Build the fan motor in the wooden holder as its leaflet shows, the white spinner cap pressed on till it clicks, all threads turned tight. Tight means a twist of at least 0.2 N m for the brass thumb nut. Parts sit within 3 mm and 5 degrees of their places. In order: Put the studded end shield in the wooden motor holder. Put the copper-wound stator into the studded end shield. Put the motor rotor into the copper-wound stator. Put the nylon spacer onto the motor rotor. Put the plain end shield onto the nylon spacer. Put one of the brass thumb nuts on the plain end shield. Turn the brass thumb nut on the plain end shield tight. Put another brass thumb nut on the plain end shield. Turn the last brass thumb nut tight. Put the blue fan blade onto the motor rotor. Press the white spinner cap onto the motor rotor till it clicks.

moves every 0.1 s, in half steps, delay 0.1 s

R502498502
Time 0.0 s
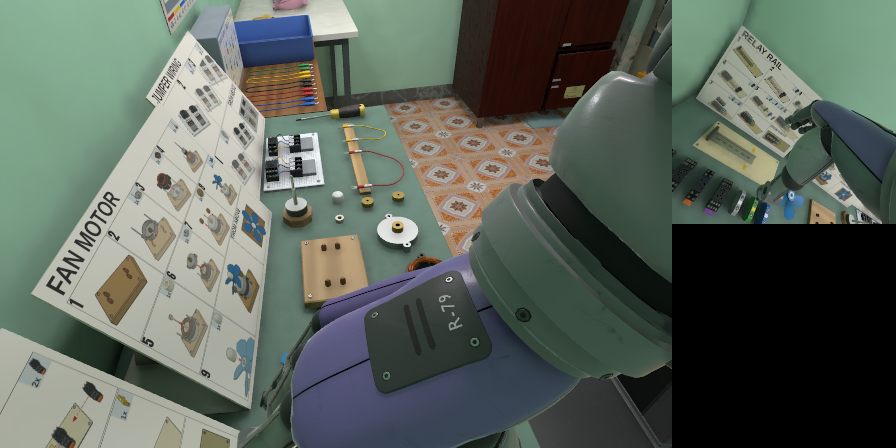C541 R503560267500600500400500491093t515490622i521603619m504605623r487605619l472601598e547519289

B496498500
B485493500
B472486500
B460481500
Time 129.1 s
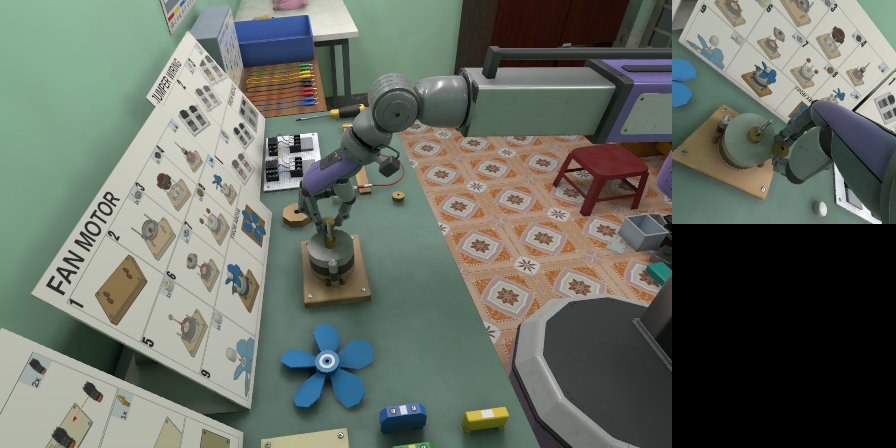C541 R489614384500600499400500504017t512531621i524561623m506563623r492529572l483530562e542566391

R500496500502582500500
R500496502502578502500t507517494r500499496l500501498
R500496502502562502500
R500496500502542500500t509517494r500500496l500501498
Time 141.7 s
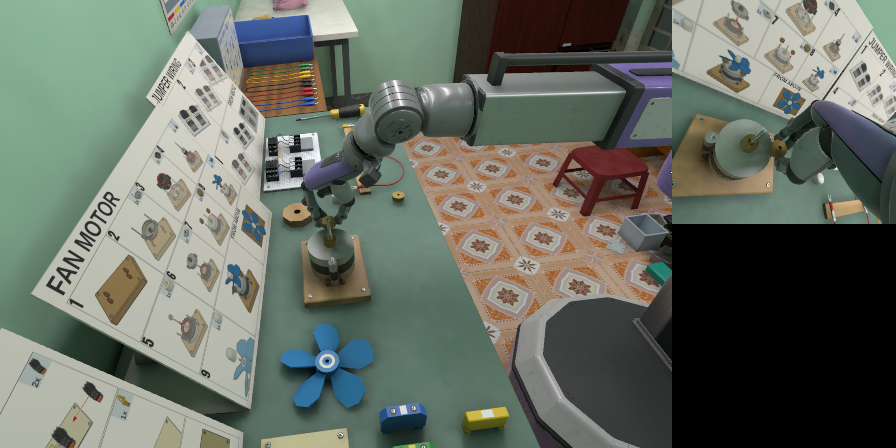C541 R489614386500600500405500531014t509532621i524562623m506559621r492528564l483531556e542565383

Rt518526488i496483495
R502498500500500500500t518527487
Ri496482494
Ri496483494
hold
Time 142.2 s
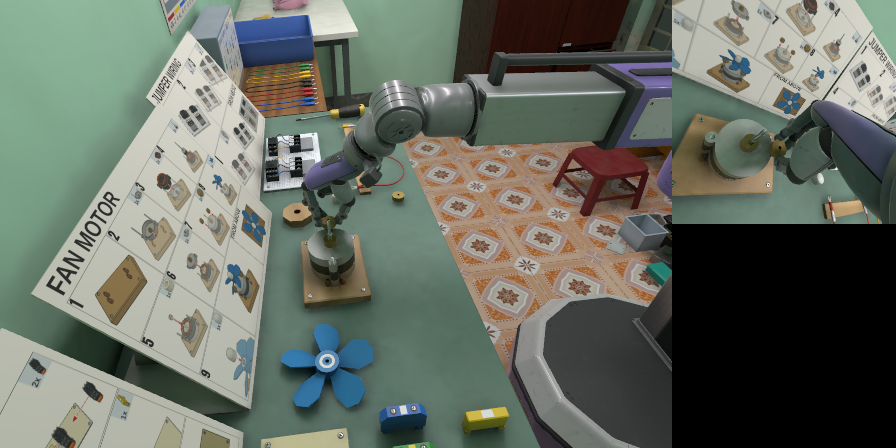C541 R489614386500600500405500530014t509532621i524562623m506559621r492528564l483531556e542566384

Rt514524489i496484495
Rt508511497i499492498m500497499r500500499
Rt496498500i502498500m500504501r500500501
Ri502499500r499500500
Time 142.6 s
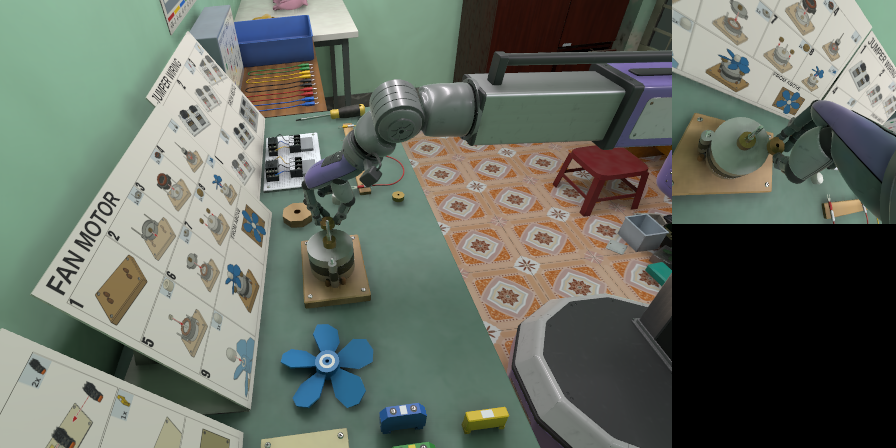C541 R490614386500600500405500531011t513533621i522564623m506555620r492528564l483531556e542566384

Rt498498500i501499500m500504501r500500499
Rt500499500i501500500m500503501r500500499
R502498500t500498500i500501500m500503501
Rt501493500i500505500m500507501r500500502l500500502
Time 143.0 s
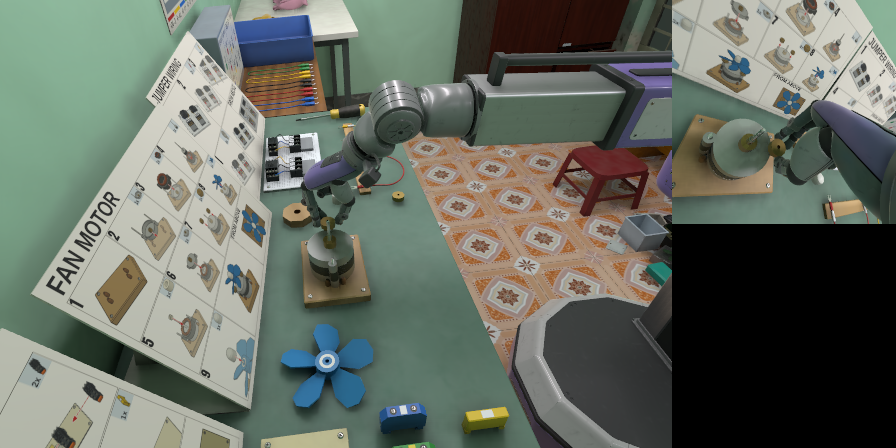C541 R489614386500600500405500531018t509530621i525565623m506560621r492528565l483531556e542565383

Rt504491500i500509499m500509501r499501505l499500505
Rt505494501i500506499r499501505l499501510
Rt504498501i499502500m500505501r499502509l500500507
hold
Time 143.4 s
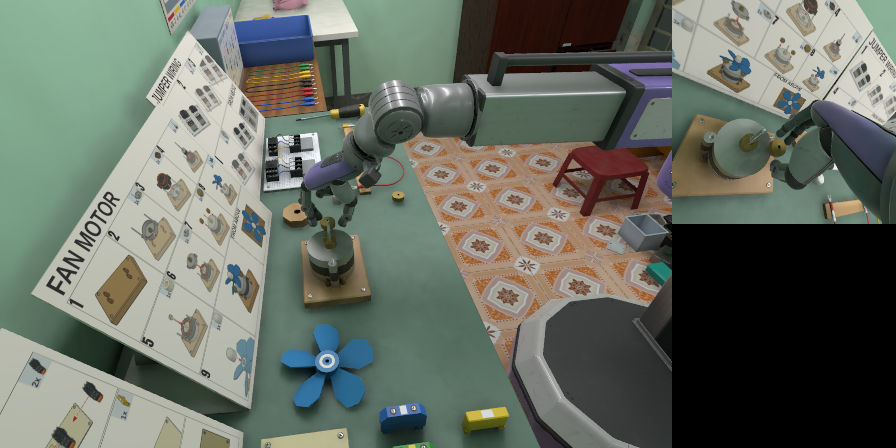C541 R489614385500600500405500531033t513522621i524572623m506569622r492529570l482531562e542565383

Rt501501500r500502506l500500505
R502486500t501501500l500502506
R500466498r500501502
R502440498t501497500i500504500m500504500l500501502
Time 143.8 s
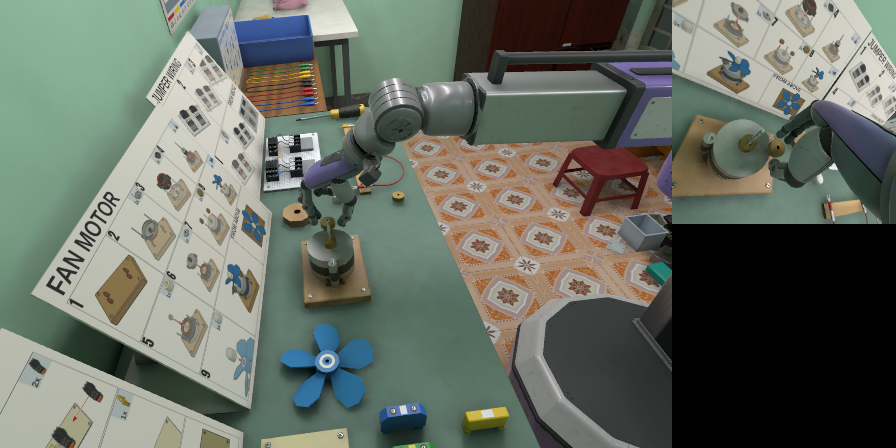C541 R489612385500600500405500531032t515523622i523571623m506571623r492531577l482531569e542565383

R504418502l500501501
R520430522500502500500m500504500l500500501
R543464547500504500500
R561502569500506500500
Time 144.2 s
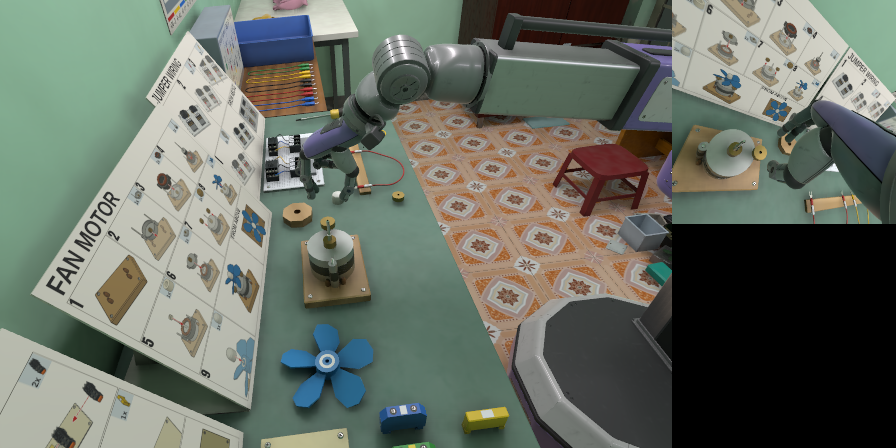C541 R492599388500600500405500531039t515521622i523575623m506575623r492531578l482532570e543553384

R570522577500506500500
R574532579500506500500
R574532579500506500500
R572532579500506500500
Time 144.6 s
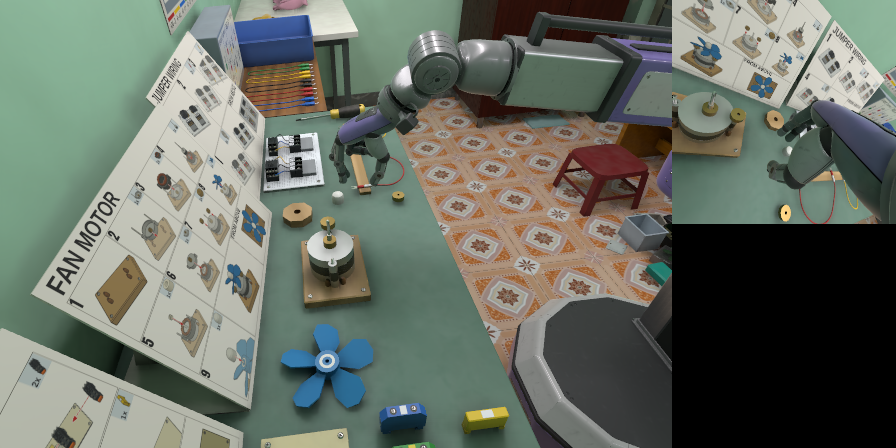C541 R506604403500600500406500535040t515520622i523575623m506575623r492531578l482532570e556557396

R572534579502506498500
R570536577502506498500
R565540571500506498500
R547552551500504500500
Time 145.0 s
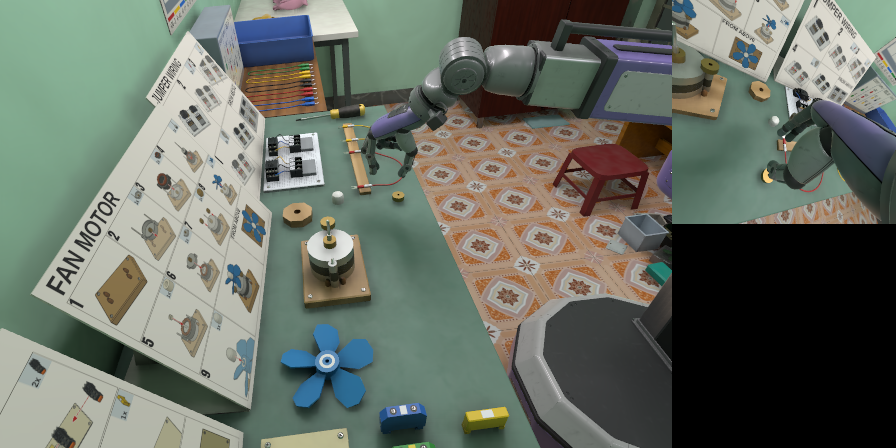C541 R520611419500600500408500539040t515520622i523575623m506575623r492531578l482532570e571563408

R525564528
R508562510
R502548502
R502528500
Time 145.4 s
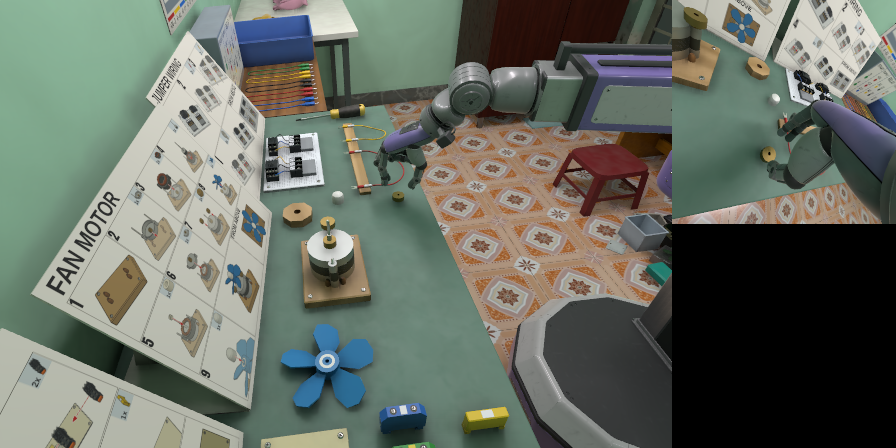C541 R525623424500600500408500540040t515520622i523575623m506575623r492531578l482532570e577573413

R502512500500502500500
hold
R500498500
hold
hold
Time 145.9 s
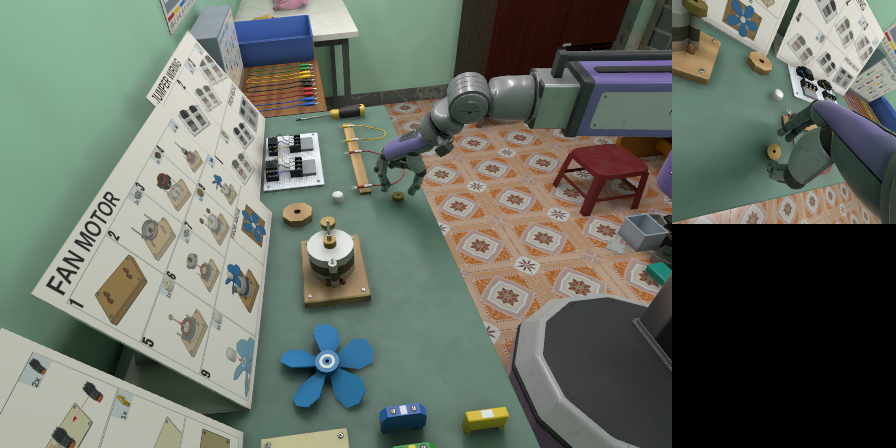C541 R525626424500600500409500541040t515520622i523575623m506575623r492531578l482532570e577576413

hold
R502502502
R502506502
R502508502
R502508500
R502508500
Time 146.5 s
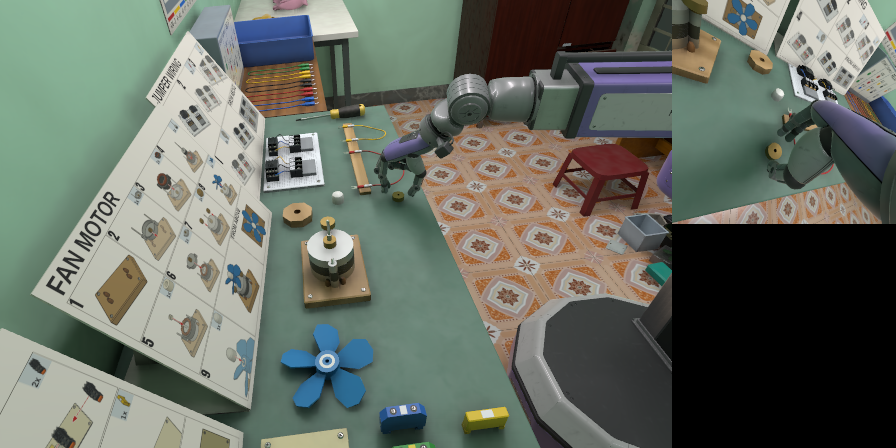C541 R525627424500600500409500541040t515520622i523575623m506575623r492531578l482532570e577577413

R500508500
R500508500
R500506500
R502506500
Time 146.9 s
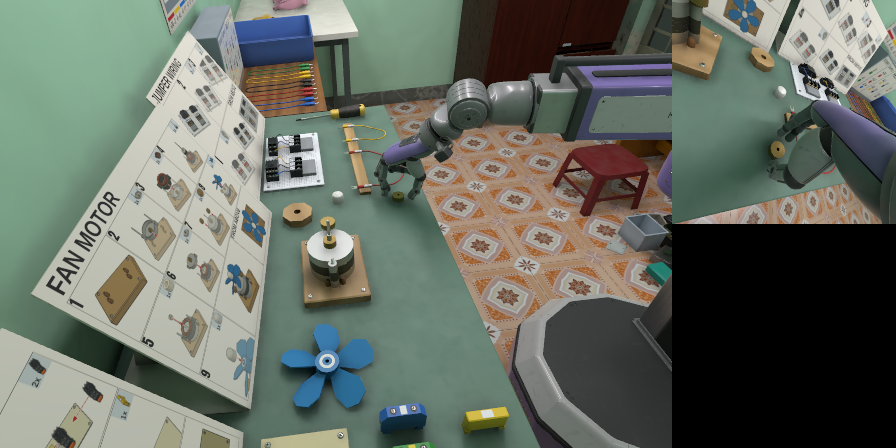C541 R525629424500600500409500541040t515520622i523575623m506575623r492531578l482532570e577579413

R502508502
hold
hold
Rt500501500i500496500m500499500
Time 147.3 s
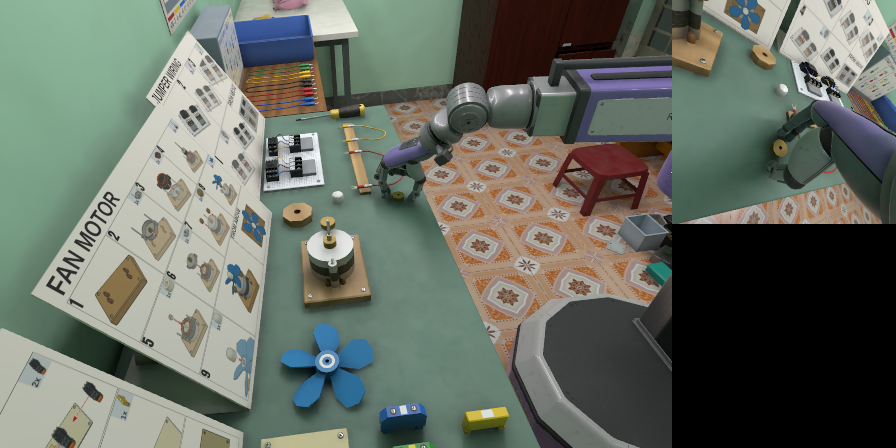C541 R525631424500600500409500541040t515520622i523575623m506575623r492531578l482532570e577580413

Rt500505500i500493500m500495500
Rt500508500i500490500m500492500
Rt500511500i500491500m500490500
Rt500511500i500492499m500489500
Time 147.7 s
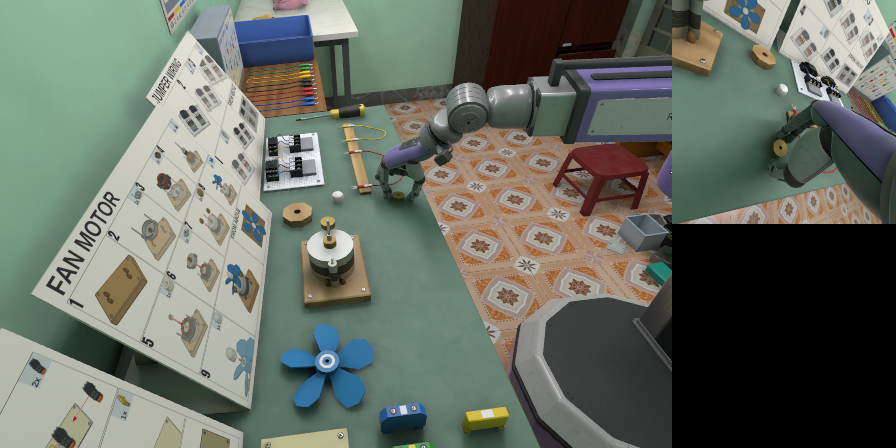C541 R525631424500600500409500541031t515524622i523569623m506571623r492531578l482532570e577580413

Rt500509500i500493499m500495500
Rt500497500i500498500m500495500
R500500500t501505498i499496500m500498499
Rt501511496i499494499m500495498r500499496l501500497
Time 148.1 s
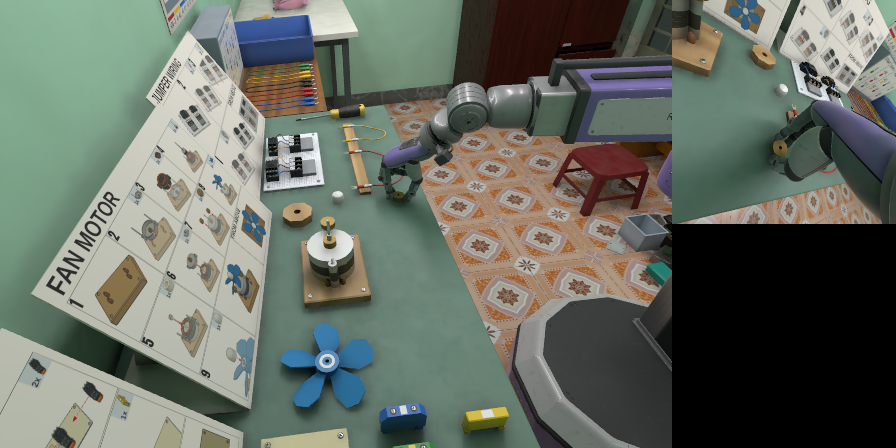C541 R525631424500600500409500541019t515529623i524564623m506563623r492531578l482532570e577580413

Rt502518493i499492498m500495497l502499496
Rt502517494r500499496
Rt502517494i499491498m500493497r500499496l502499496
Rt502515495i498489497r500499496l501499496
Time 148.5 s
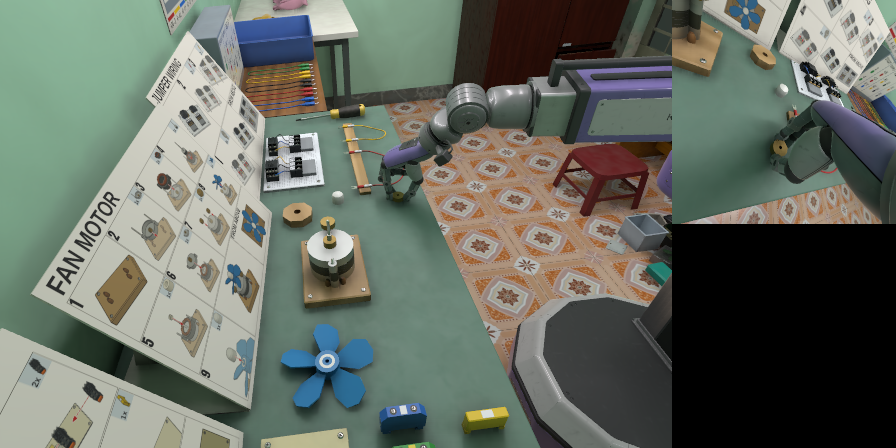C541 R525631424500600500409500541017t515531621i524564623m506563623r492530575l483531567e577580413

Rr500499496
Rr500499496l501499496
Ri498490498r500499496
R502492500
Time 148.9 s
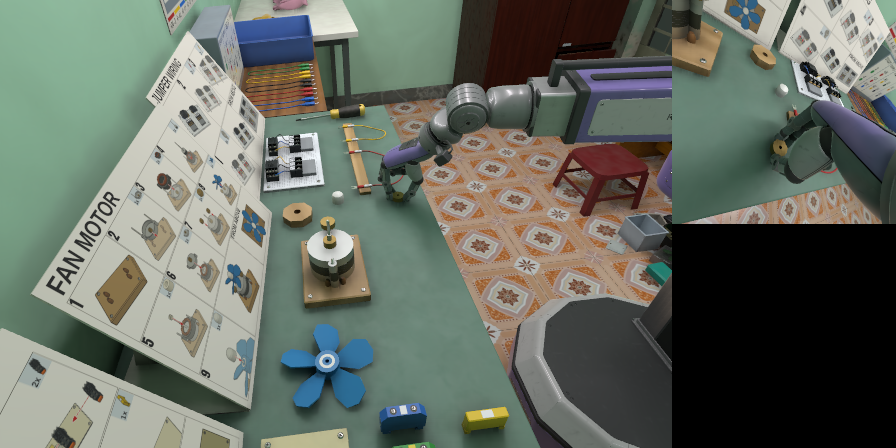C541 R525631424500600500409500541017t515531622i524563623m507562623r492529571l484530562e577580413

R502476500r500499496l500501498
R500454500
R498424500500498500500r500500496
R494412488500496500500l500501499
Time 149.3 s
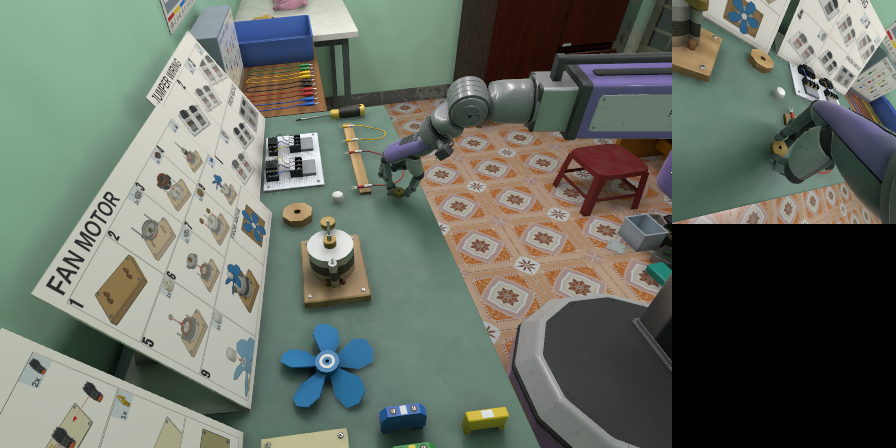C541 R525626424500600500409500541017t515530622i524563623m507562622r492528568l483530559e577576413

R479420458500490500500
R463438431500482500500r500500497l500500499
R452452415500478500500
R448460409500478500500
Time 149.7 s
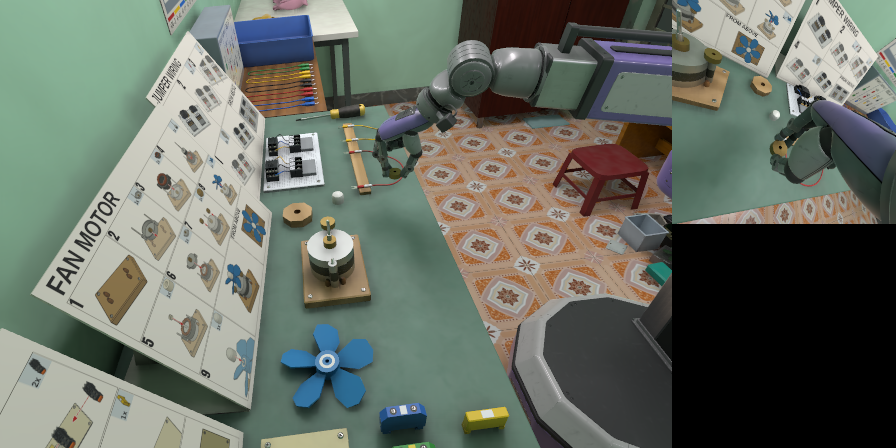C541 R521611416500600500406500534017t515530622i524563623m507562622r492528565l483531557e573564408

R448464407500476500500
R448464407500476500500
R450464407498476500500
R448466405498476500500
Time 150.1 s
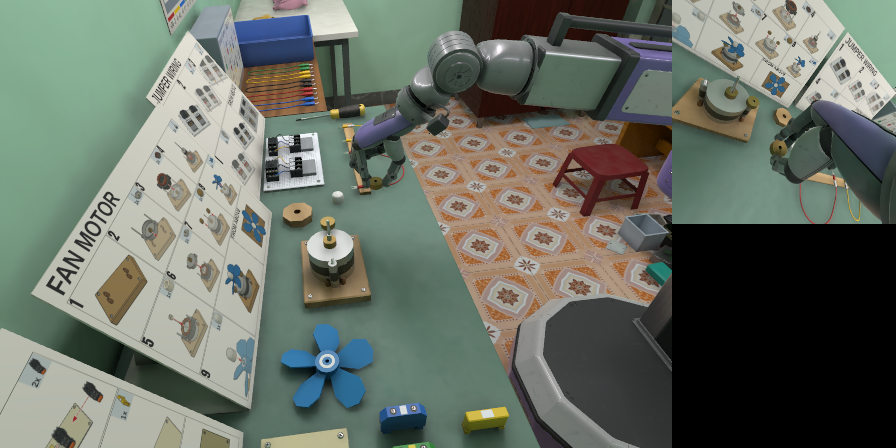C541 R510603397501600501402500519017t515530622i524563623m507562622r492528564l483531556e562557396

R448472407498476502500
R448480407498476502500
R448490405498476502500
R452506413498478500500
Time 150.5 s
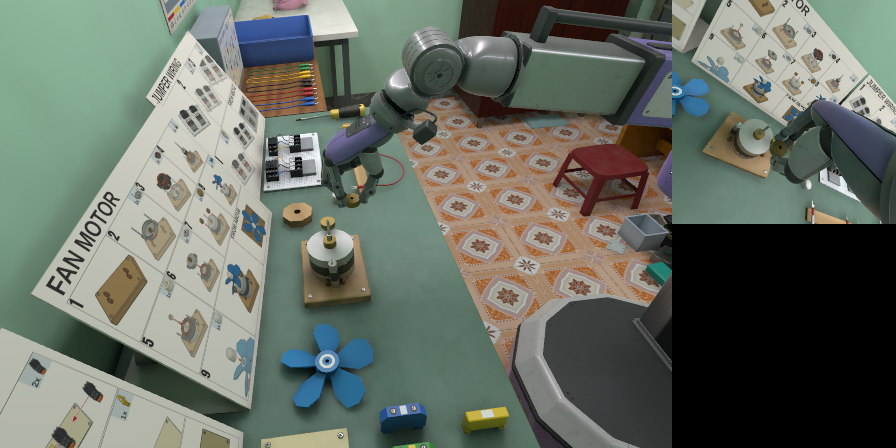C541 R499597377500600501400500501017t515530622i524563623m507562622r492528564l483531556e551552383

R467534441498484500500
R483556468
R496556490498498502500
R502540500
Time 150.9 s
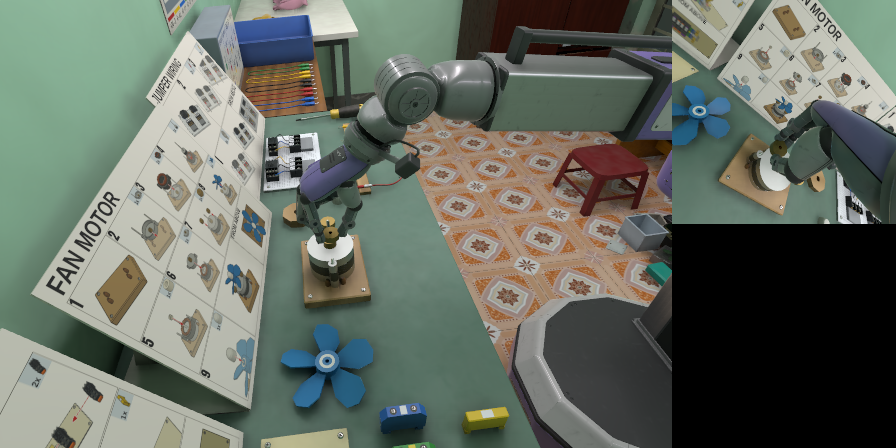C541 R491603364501600501401501490017t515530622i524563623m507562622r492528564l483531556e543556374

R502520502
hold
R502498502
hold
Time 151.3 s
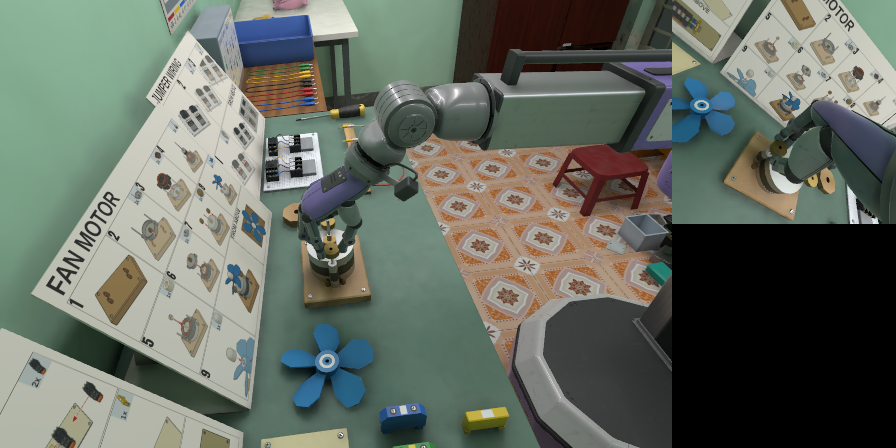C541 R491609363500600501401500490017t515530622i524563623m507562622r492528564l483531556e543562374

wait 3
R500498500
R500500500
R500502500
R502502502t503516495m499494498
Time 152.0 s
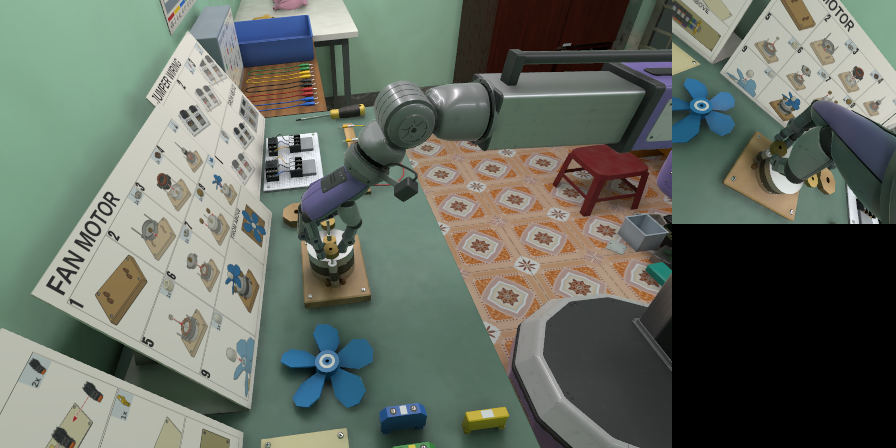C541 R491609363500600500401500490017t515530622i524563623m507562622r492528564l483531556e543562374

R502504502
R502506502
R502506502
R502506502
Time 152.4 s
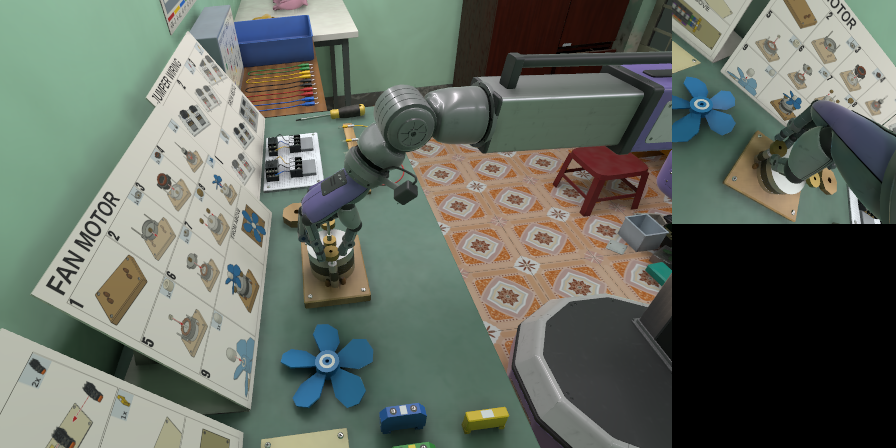C541 R491611363500600500401500490017t515530622i524563623m506561623r492528564l483531556e543563374

R502498502
hold
hold
hold
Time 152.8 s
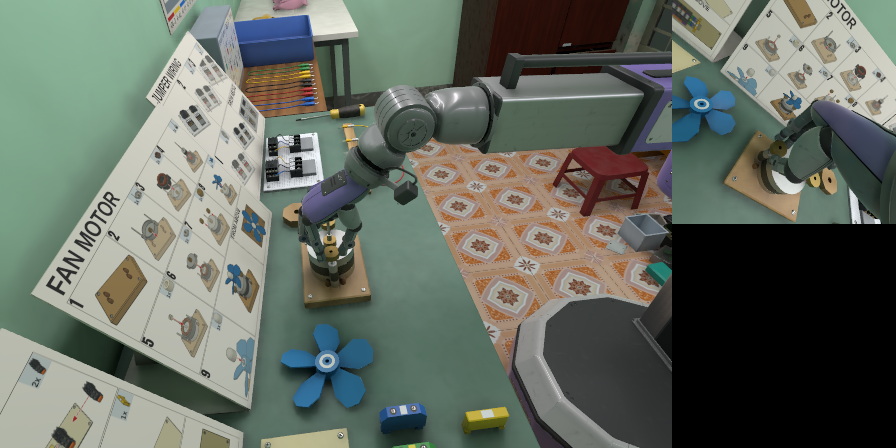C541 R491611363500600500401500490017t516530622i524563623m506561623r492528564l483531556e543563374

hold
hold
R502496502
hold
R502496500
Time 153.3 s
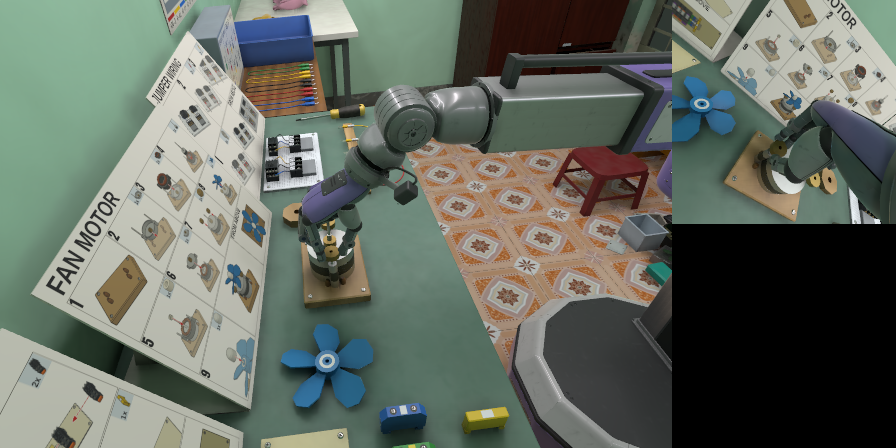C541 R491611363500600500401500490017t516530622i524563623m506561623r492528564l483531556e543563374

hold
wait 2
R500498502
R500502502
R502506502
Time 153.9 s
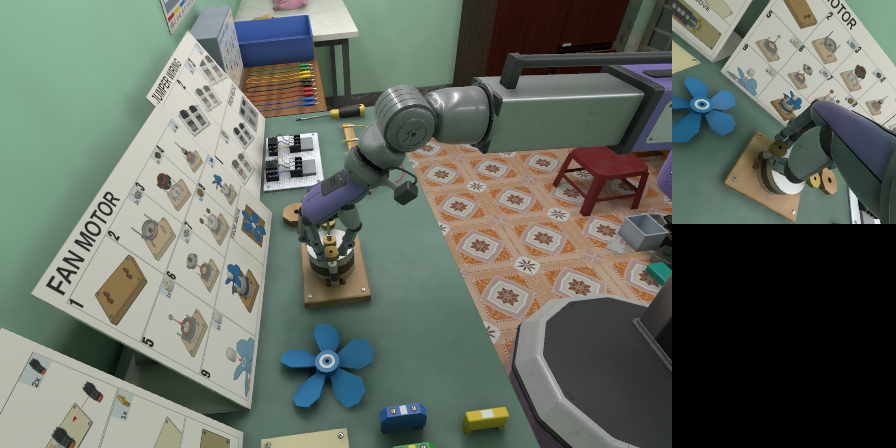C541 R491611363500600500401500490017t516530622i524563623m506561623r492528564l483531556e543563374

R502498502
hold
hold
hold
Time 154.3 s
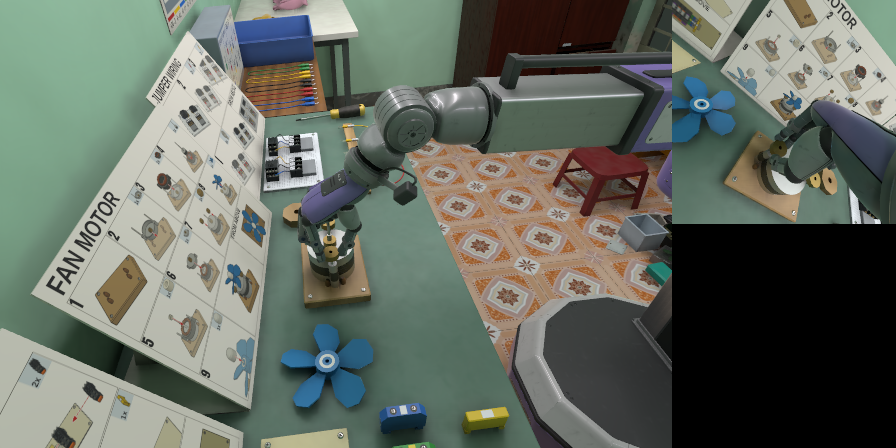C541 R491611363500600500401500490017t516530622i524563623m506561623r492528564l483531556e543563374

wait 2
Rt501516495m500495498
R502496502
hold
R502496502
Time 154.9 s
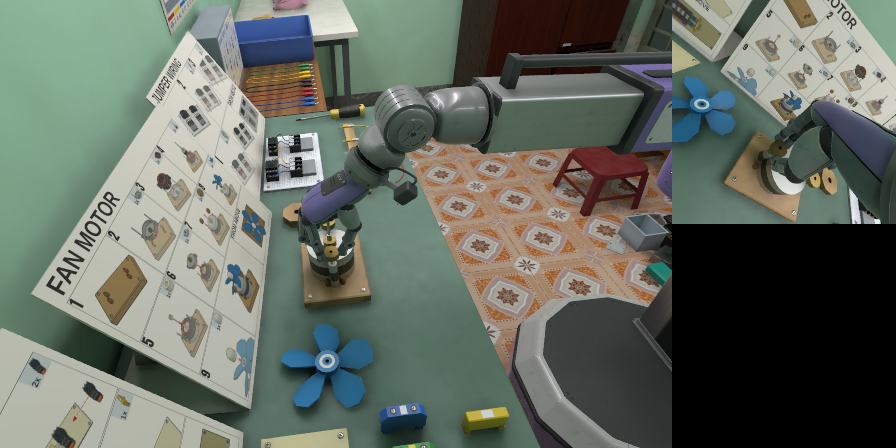C541 R491611363500600500401500490017t515530622i524563623m506561623r492528564l483531556e543563374

hold
R502496500
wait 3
R502500502
R502504502
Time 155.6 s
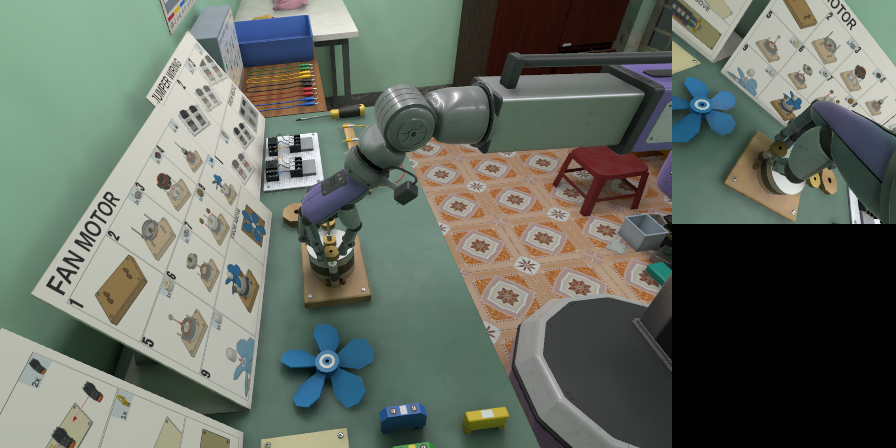C541 R491610363500600500401500490017t515530622i524562623m506561623r492528564l483531556e543563374

R502506502
R502508502
R502508502
R502508502
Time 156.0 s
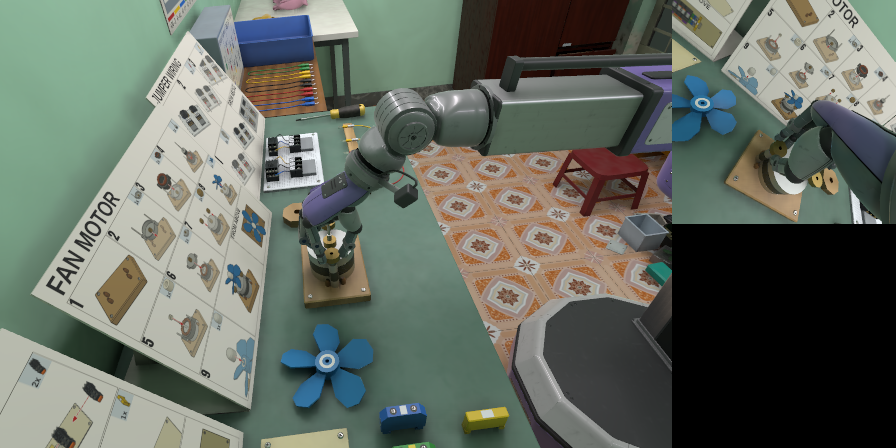C541 R491612363500600500401500490017t515530622i524562623m506561623r492528564l483531556e543564374

R502506502
R502496502
hold
R500498502t503517494
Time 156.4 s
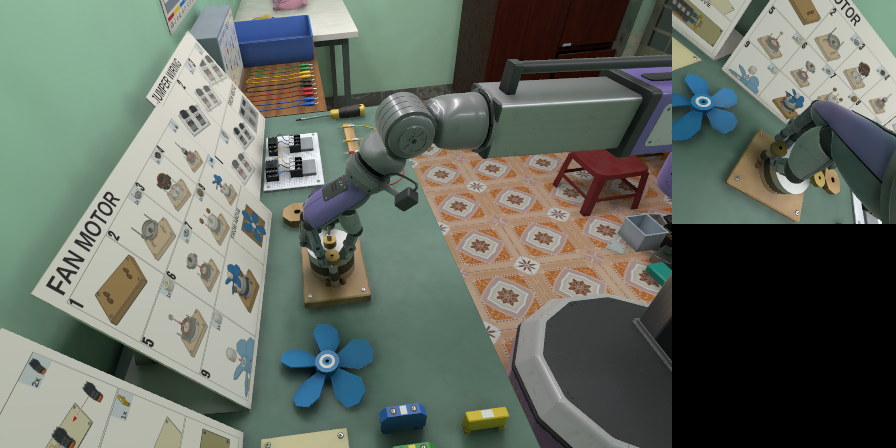C541 R491613363500600500401500490017t515530622i524562623m506561623r492528564l483531556e543565374

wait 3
R502498504500498500500t502513496i499494499m500497499
R502498502502490502500t501504499i500498500m500499500
R504498502512460504500t500499500i500501500m500501500r499500500
R504498500522428508500r500500501
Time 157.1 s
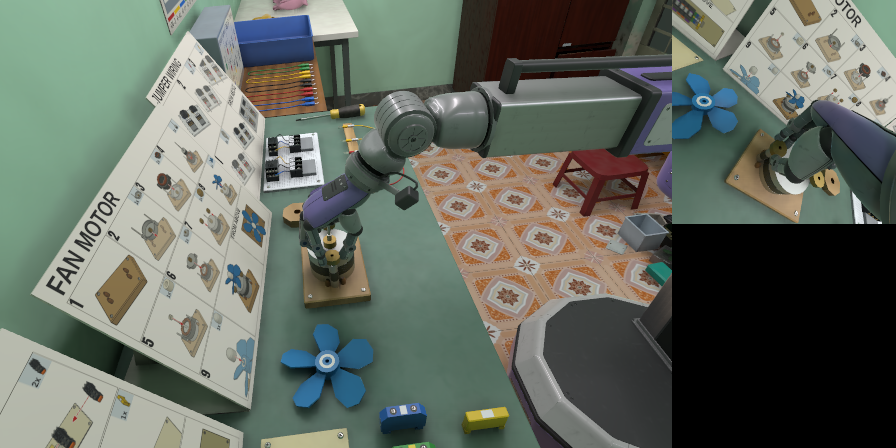C541 R491613363500600501401500487018t515529622i524563623m506562623r492528564l483531556e543565374

R504498500522412510500t499499500m500501500r501500500
R506498500516408510500t500504499i500496499m500499499r499503513l499502514
R506500502508406506500t500510498i499493499m500496499r499502511l500501513
R504500506502410502500t501516495i499490498m500493497r499501504l500501507
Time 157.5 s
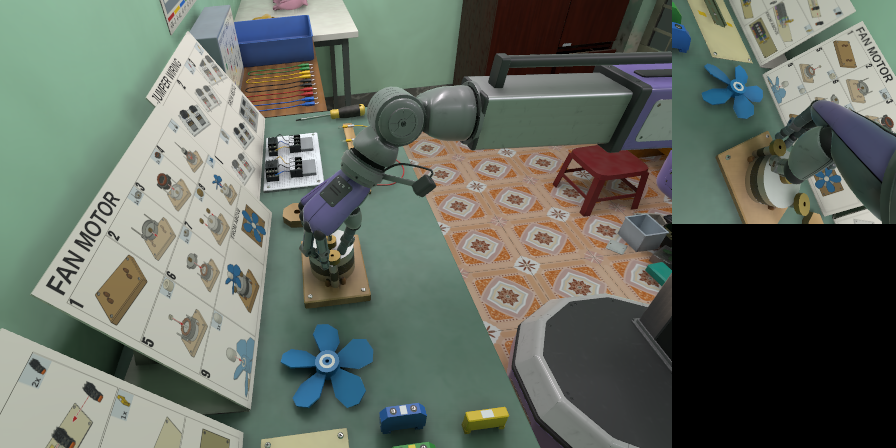C541 R491613363490599513423500436021t515528622i524565623m506563623r493528567l483531559e541565380

R502500504498442500500t501516495i498490498m500491497r500499496l501500497
R502502502498482500500i498489497m500493497r500499496l502500496
R502502500498540498500i498488497r500499496l502500496
R502502500500588498500m500495498r500499496l501500496
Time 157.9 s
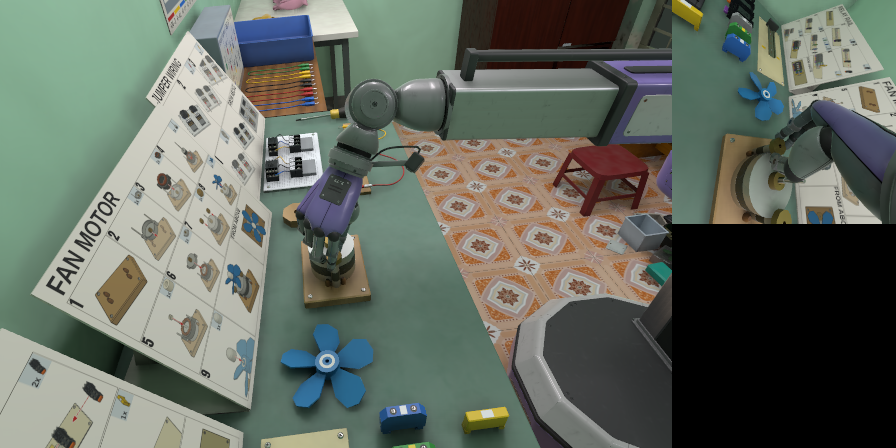C541 R491613363484598508455500411016t516532622i524565623m506560622r492529572l483531564e534565387

R502502498500610500500i499489498
R500500498500614502500r500499496l500500497
R498500498500614502500t503514495r500499496l500500497
R496502498502614502500
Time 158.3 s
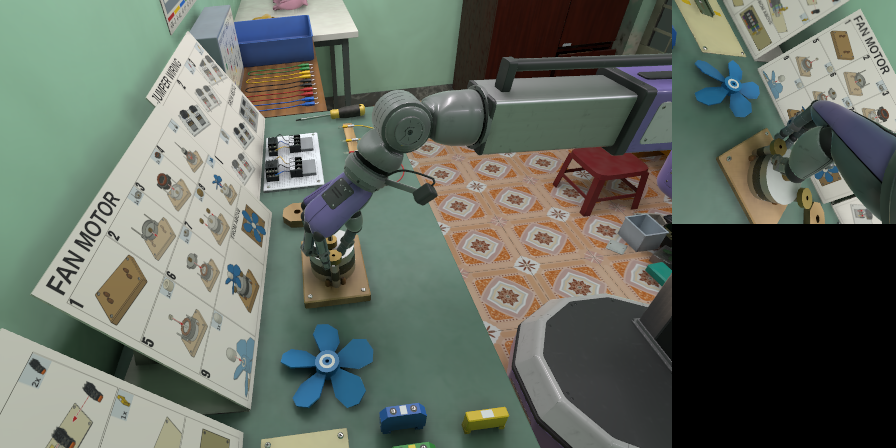C541 R492613363494599516409501459016t513531622i524563623m506561622r492528569l483531559e543565374

R496500498502616502500t505516495i498492498r500500497
R496500498502616502500
R494500500502616500500t507517495i498494499r500501498
R494500500502608500500t506513496i499496499m500497499
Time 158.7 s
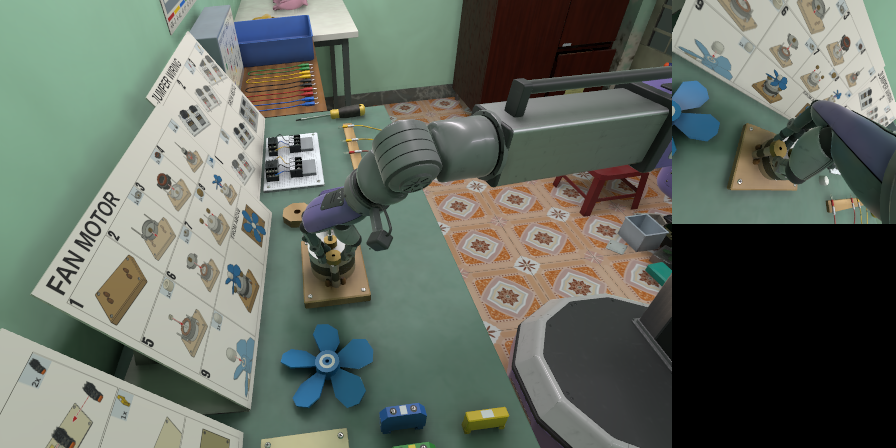C541 R492613363507599515407501538016t512530622i524561623m506560622r492528565l483531557e539565356

R496500500504568500500t502505499i500499500m500499500r500500499
R498500500502518500500t500500499i501500500m500501500r500500501
R500498498500458500500t500499500i500501500
R502498498500414500500i500501500
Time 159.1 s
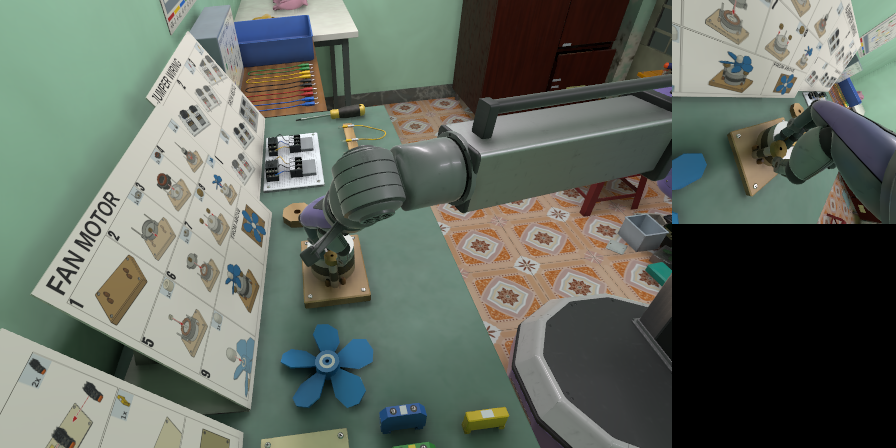C541 R491613363514598511436500577018t511529622i524562623m506561622r492528565l483531557e529565347

R506496502500394502500t501499500i500501500m500501499
R506496502500388502500t500497500i500503500m500503500
R506496502498388502500t501495500i500510500m500508500r500500503l500499504
R506496504498386502500t502496500m500509501r500500505l499500505
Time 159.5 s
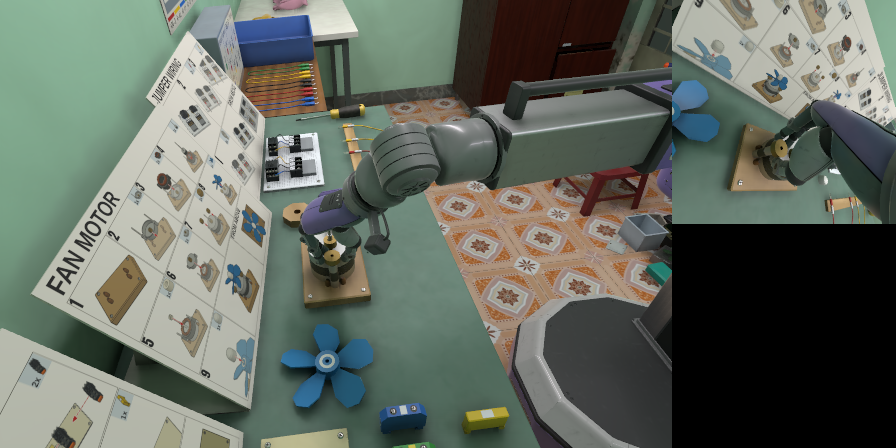C541 R491613363504598518402501519022t512527622i524565623m506563622r492528566l483531557e541565359

R504496506498386502500t503499500i500504500m500506501r499502508l499501510
R504496506496388500500t503505500i500495500m500499501r499503509l499502511
R502498506496388500500t502507500i500491500m500495500
R502498506496394500500m500495500
